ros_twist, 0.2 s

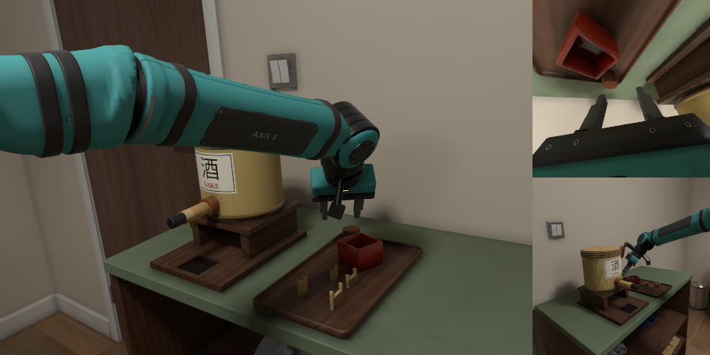R 742 -305 92, 58 14 -80, -22 97 0, 52. Camera -93 -423 412, 92 29 -27, 28 -96 -9

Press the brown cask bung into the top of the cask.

twist: {linear: {x: 0.057, y: -0.046, z: -0.014}, angular: {x: -0.01, y: 0.09, z: 0.17}}
gripper: {position: 0.052}
